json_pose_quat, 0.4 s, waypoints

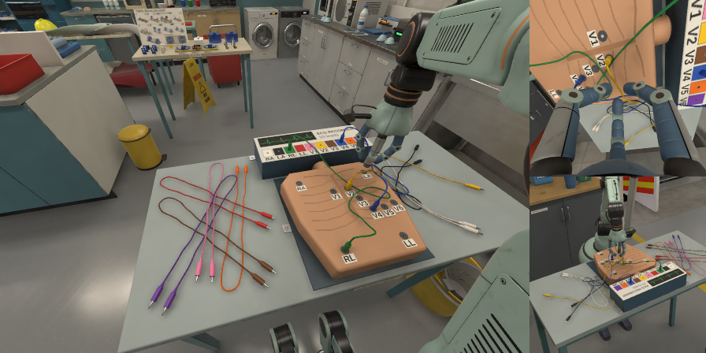R 395 -155 155, -2 3 -100, 71 -70 -3, 20, tips 0 -18 147, 16 9 147, -16 9 147. Base. Head -13 46. Camera 80 192 484, 68 -16 -72, -22 -97 0
{"arm": {"position": [0.395, -0.155, 0.155], "rotation": [0.017, -0.922, -0.388, 0.003], "gripper": 0.020, "thumb": [0.000, -0.018, 0.147], "index": [0.016, 0.009, 0.147], "middle": [-0.016, 0.009, 0.147]}, "base": [0.000, 0.000, 0.000], "head": [-0.225, 0.799]}

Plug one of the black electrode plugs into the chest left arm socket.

{"arm": {"position": [0.413, -0.205, 0.156], "rotation": [0.060, -0.817, -0.573, 0.037], "gripper": 0.021}, "head": [-0.223, 0.799]}
